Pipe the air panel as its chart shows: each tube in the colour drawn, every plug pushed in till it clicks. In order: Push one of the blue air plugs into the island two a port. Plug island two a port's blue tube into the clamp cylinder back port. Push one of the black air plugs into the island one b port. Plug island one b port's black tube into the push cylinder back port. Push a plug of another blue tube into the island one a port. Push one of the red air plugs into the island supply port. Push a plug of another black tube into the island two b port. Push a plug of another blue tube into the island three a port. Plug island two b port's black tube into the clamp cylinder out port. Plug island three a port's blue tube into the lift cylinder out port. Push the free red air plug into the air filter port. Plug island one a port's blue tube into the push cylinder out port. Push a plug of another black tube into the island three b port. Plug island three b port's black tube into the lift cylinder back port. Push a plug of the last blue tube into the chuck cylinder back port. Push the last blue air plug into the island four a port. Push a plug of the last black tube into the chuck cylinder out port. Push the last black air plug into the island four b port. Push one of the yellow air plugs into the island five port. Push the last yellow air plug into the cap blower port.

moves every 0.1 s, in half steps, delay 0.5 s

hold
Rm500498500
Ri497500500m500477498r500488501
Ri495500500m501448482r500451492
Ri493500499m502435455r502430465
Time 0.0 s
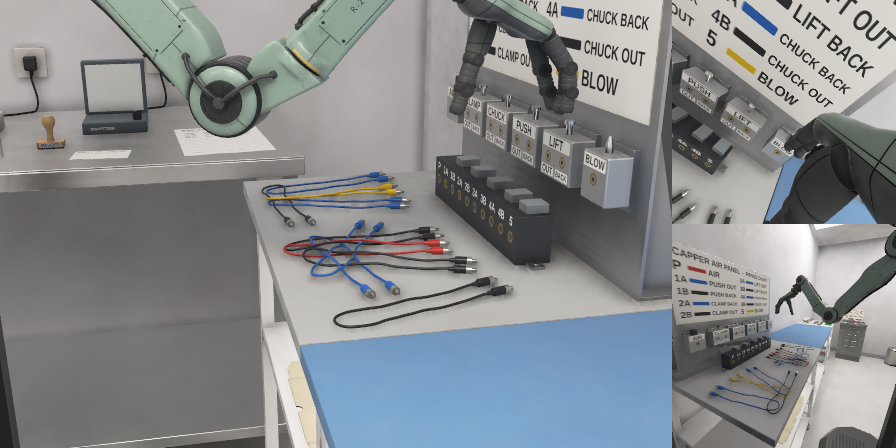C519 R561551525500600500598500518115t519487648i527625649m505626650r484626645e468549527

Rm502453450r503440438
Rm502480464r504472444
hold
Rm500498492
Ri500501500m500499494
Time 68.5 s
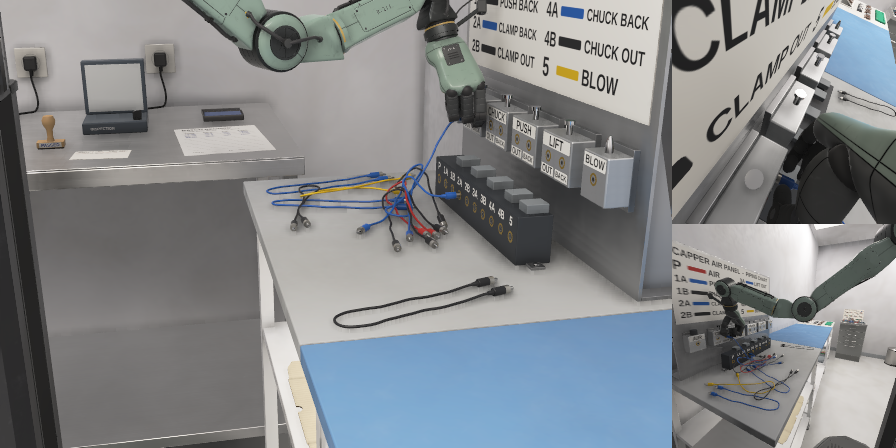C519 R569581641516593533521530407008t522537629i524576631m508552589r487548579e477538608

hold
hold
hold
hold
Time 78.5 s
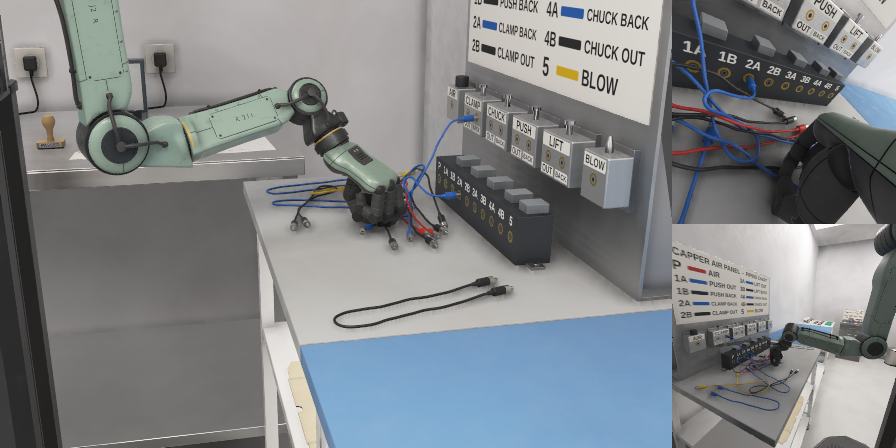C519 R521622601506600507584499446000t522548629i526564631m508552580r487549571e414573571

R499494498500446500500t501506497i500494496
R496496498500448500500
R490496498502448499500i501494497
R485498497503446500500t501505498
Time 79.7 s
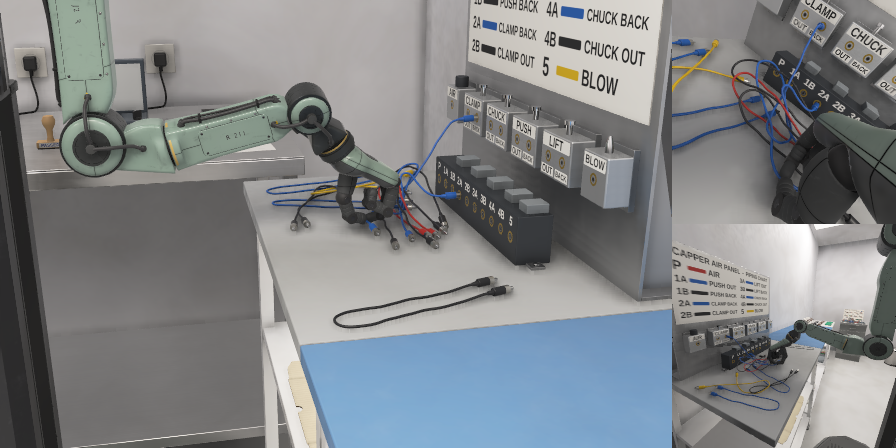C519 R516620600496600508592500540000t522547629i525564632m508554576r487552568e408573569

R441500468498450501500
R442500460500452503500
R444502456500452503500
R447504453498454504500
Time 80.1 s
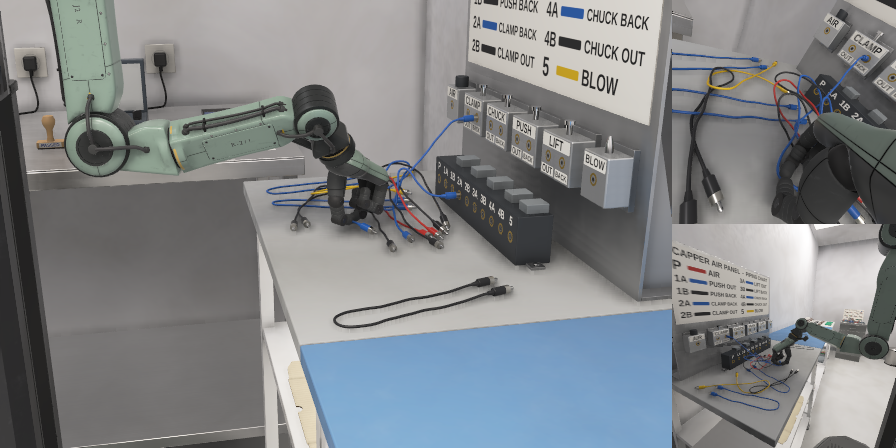C519 R509619599494600506567500574000t522547629i525564632m508554576r487552568e410573569

R453506458498460504500
R462510466498468504500
R475510479498478501500
R490504490498490501500
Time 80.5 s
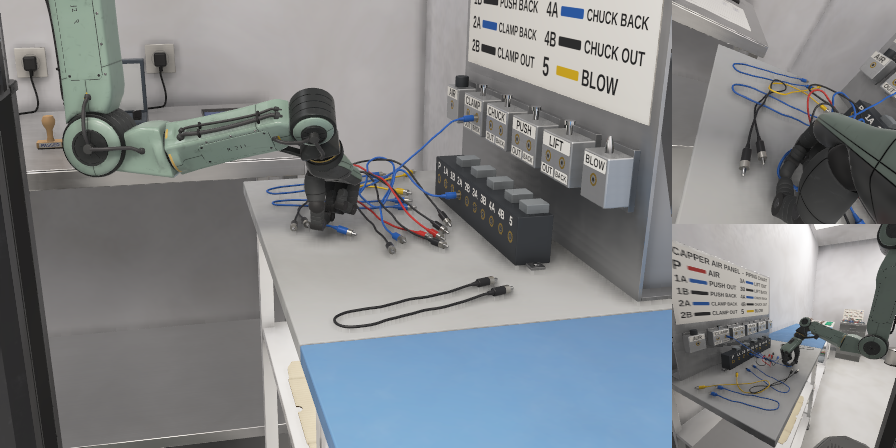C519 R496619591493600504534499594000t522547629i525564632m508554576r487552568e410573569

hold
hold
R499500498498500501500
hold
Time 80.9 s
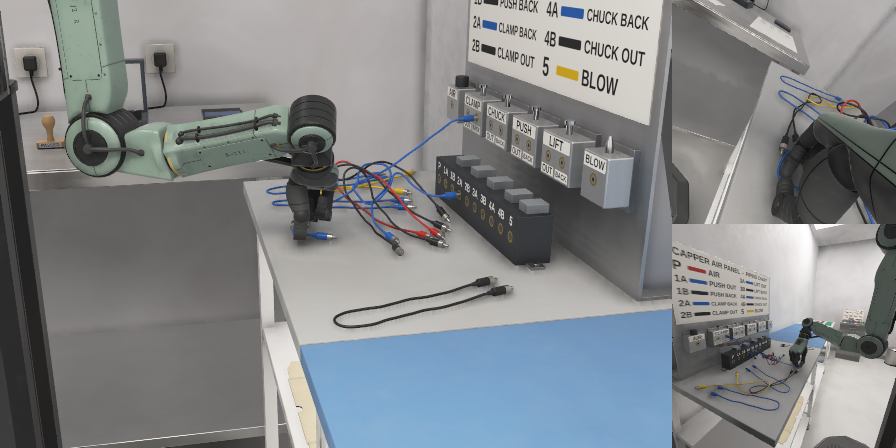C519 R487620583491600501508499600000t522547629i525564632m508554576r487552568e411573569

R500500500t501502498i501498497m500500502r500499502
Rt501496499i500505498m500499505r500497507
Rt501492500i499509499m500498511r500498508
Rt500491500i498509500m500499507r500499507
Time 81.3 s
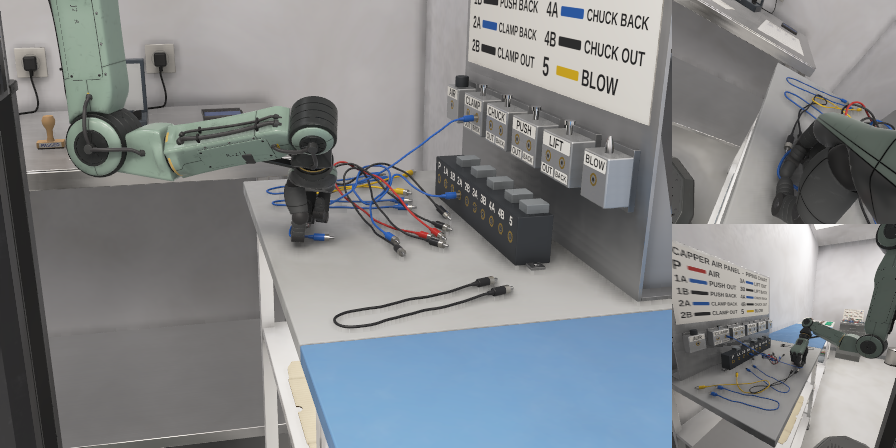C519 R487621582491600501505500600000t522547629i525564632m508554576r487552568e412573569

Rt500494500i499507500r500499506
Rt500498500m500500503
Rm500499504
Rm500500503
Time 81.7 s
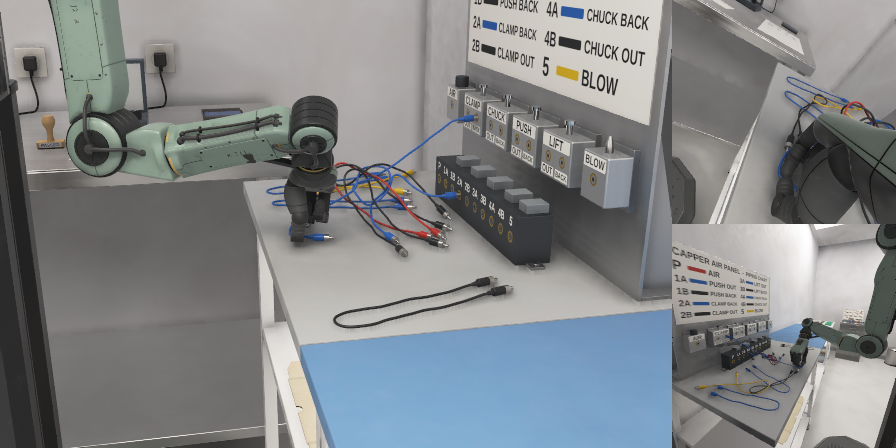C519 R487621582491600500505500600000t522546628i525567630m508553579r487550572e412573569

Ri500499500m500501502
Ri500498500
hold
Rm500500501
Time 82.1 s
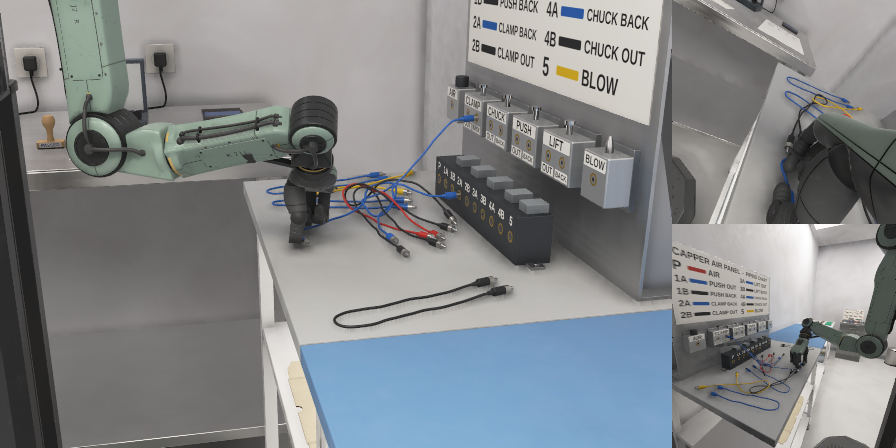C519 R486621582491600500505500600007t523538628i524576630m508552586r487548579e412573569

hold
hold
hold
hold
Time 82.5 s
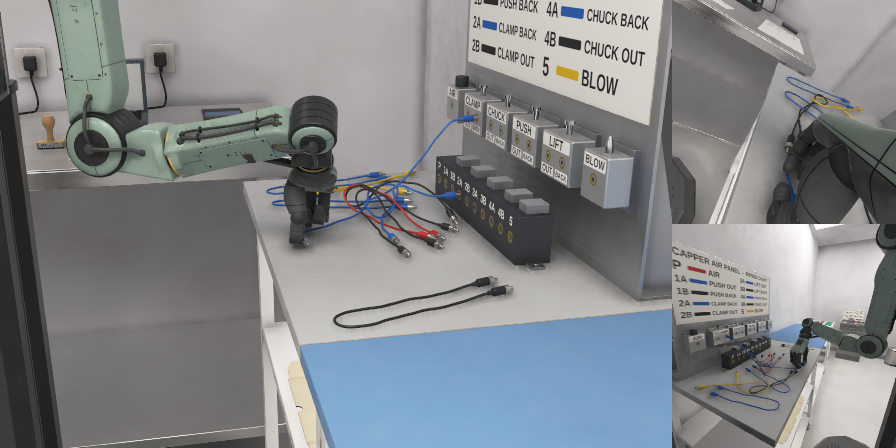C519 R487621582491600500505500600006t523538629i524575630m508553589r487548580e412573569

hold
hold
hold
hold
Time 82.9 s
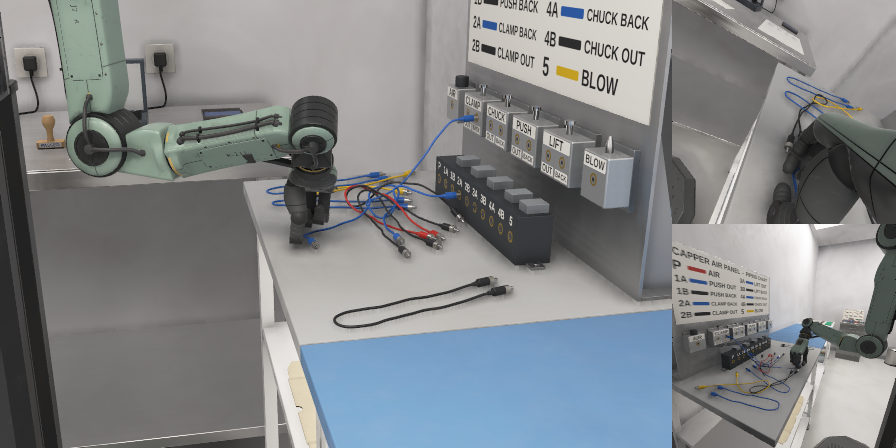C519 R487621582491600500505500600006t523539629i524574630m508552590r487548580e412573569

hold
hold
hold
hold
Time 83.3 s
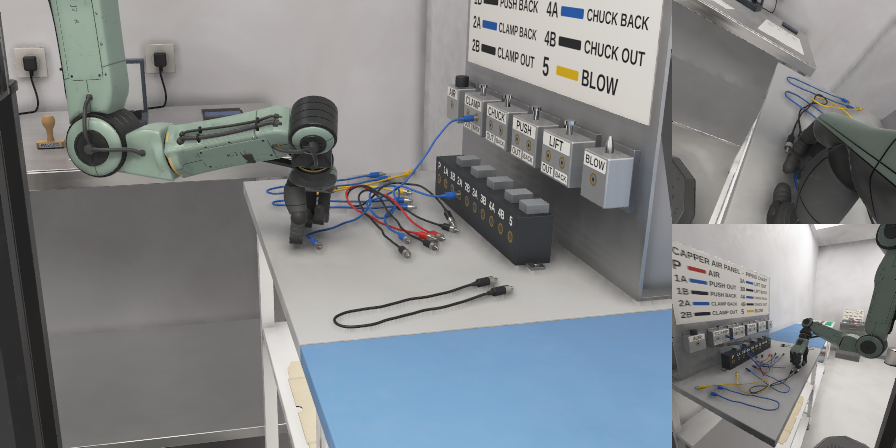C519 R487621582491600500505500600006t523539629i524574630m508552590r487548580e412573569

hold
hold
hold
hold
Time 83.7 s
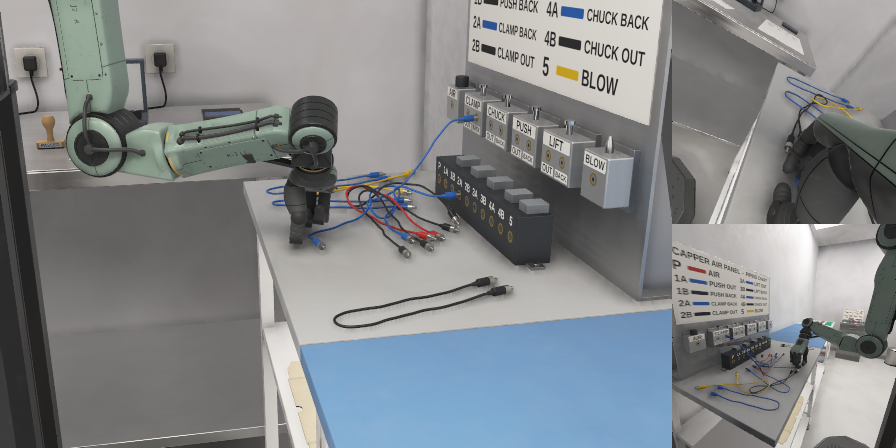C519 R487621582491600500505500600006t523539629i524574630m508552590r487548580e412573569

hold
hold
hold
hold
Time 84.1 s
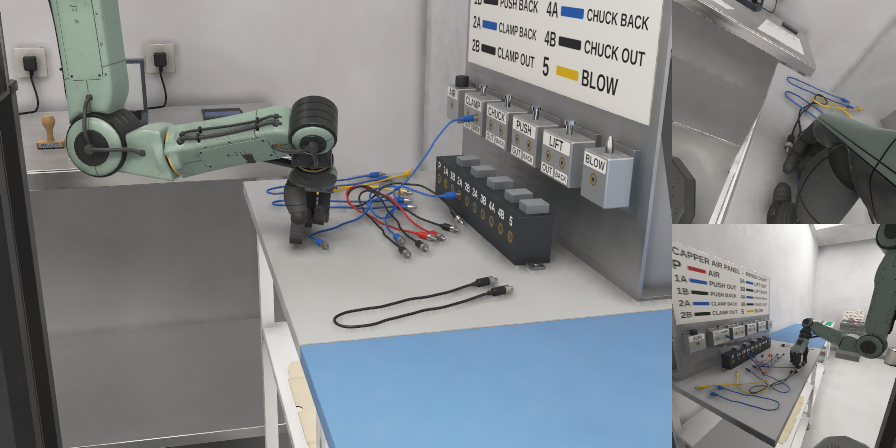C519 R487621582491600500505500600006t523539629i524574630m508552590r487548580e412573569

hold
hold
hold
hold
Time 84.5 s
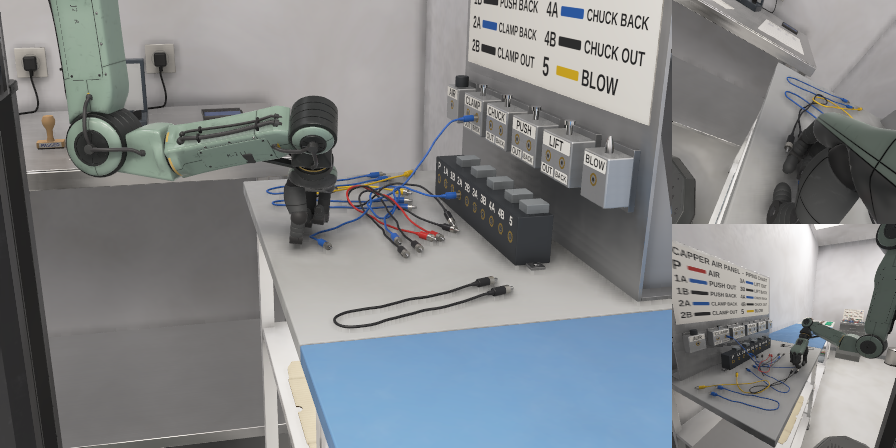C519 R487621582491600500505500600006t523539629i524574630m508552590r487548580e412573569

hold
hold
hold
hold
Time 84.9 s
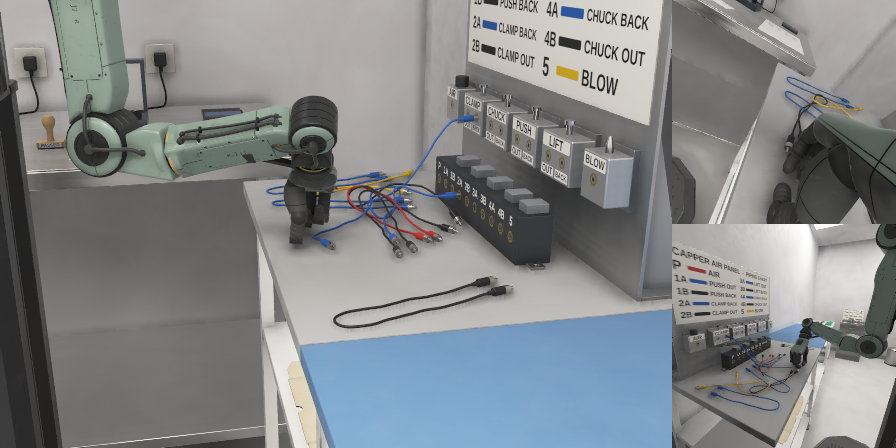C519 R487621582491600500505500600006t523539629i524574630m508552590r487548580e412573569

hold
hold
hold
hold
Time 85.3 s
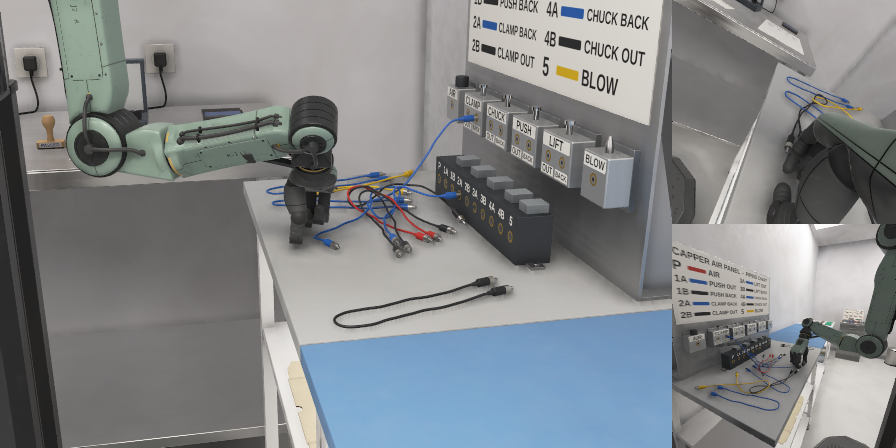C519 R487621582491600500505500600006t523539629i524574630m508552590r487548580e412573569

hold
hold
hold
hold
